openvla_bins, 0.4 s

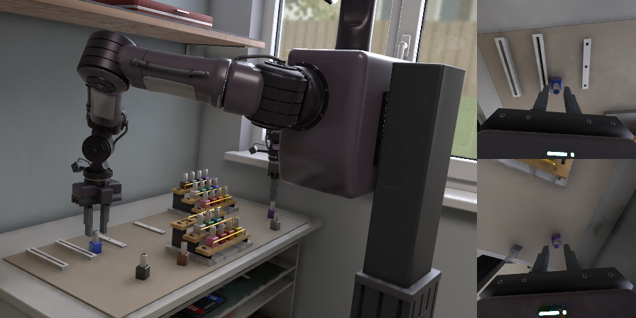R 120 122 1531, -9 98 18, 18 -16 97, 29. L -354 176 1116, -9 98 17, 68 -7 73, 29. Base. Camera 470, 9 -98 -18

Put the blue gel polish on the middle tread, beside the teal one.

128 128 128 128 128 128 68 127 139 130 129 128 129 21 128 128 128
